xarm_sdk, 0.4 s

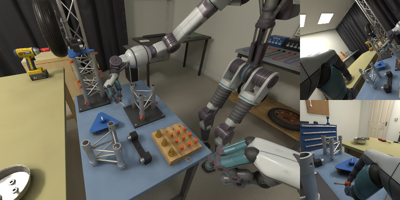R 738 -186 775, -16 52 -84, 80 56 20, 0, tips 21 44 153, 24 74 154, 9 55 78. L 599 443 974, 41 -40 -82, -58 58 -57, 11, tips 22 -36 153, 23 -81 155, 9 -54 93. Base. Camera 797 528 1283, -29 -75 -60, -93 36 -1
right.set_servo_cartesian([738.2, -186.0, 775.4, 166.6, -30.3, 132.0])
right.set_gripper_position(0)
right.move_thumb(21.3, 44.5, 152.5)
right.move_index(24.0, 73.8, 154.1)
right.move_middle(8.8, 55.5, 78.5)
left.set_servo_cartesian([599.4, 443.3, 973.8, -144.9, 0.3, -135.1])
left.set_gripper_position(81)
left.move_thumb(21.7, -35.9, 153.3)
left.move_index(23.1, -80.8, 154.5)
left.move_middle(8.6, -54.4, 92.7)
base.move(0.0, 0.0, 0.0)

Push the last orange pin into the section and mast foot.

right.set_servo_cartesian([701.3, -229.4, 752.1, 159.9, -42.7, 136.8])
right.set_gripper_position(2)
right.move_thumb(22.3, 51.4, 150.5)
right.move_index(24.7, 66.6, 152.0)
right.move_middle(8.7, 55.6, 78.5)
left.set_servo_cartesian([599.3, 443.3, 973.6, -145.0, 0.3, -135.1])
left.set_gripper_position(79)
left.move_thumb(21.6, -36.1, 153.2)
left.move_index(23.0, -80.6, 154.5)
left.move_middle(8.8, -54.2, 92.4)
